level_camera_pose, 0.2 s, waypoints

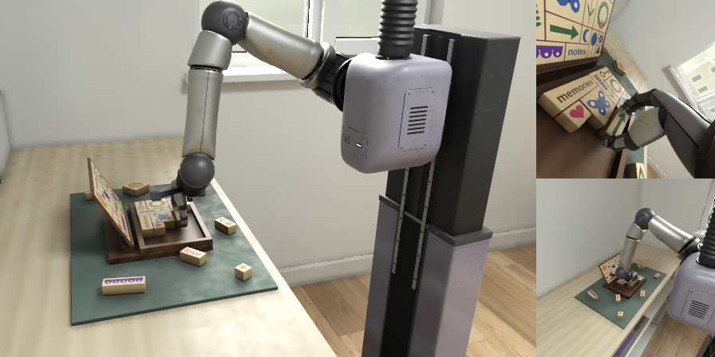R -188 523 1092, -7 98 21, -34 -22 91, 47, tips 13 5 105, 19 65 105, 5 65 105, -8 35 49. Base. Camera 580, 1 37 93, 100 -3 0
R453631523493598521466478591047t500500500i500500500m500500500r500500500 B500500500

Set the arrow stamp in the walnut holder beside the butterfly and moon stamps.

R452632523493598521466478591033t500506500i501497499m500496499
